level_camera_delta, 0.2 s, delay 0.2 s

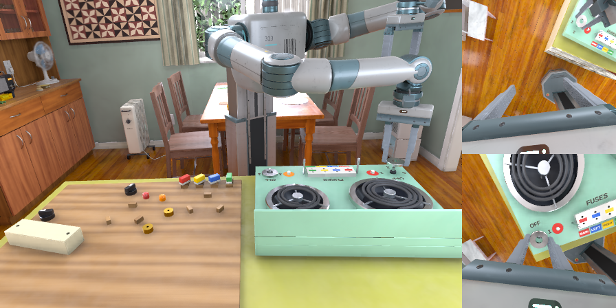R 464 400 815, 0 100 0, -82 0 57, 48. L 574 178 1096, 0 100 0, -89 0 -46, 128. Base. Camera 507, -2 40 92, 100 5 0

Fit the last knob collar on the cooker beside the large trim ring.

R498500500500500500490 L500500500500500500500 B500500500
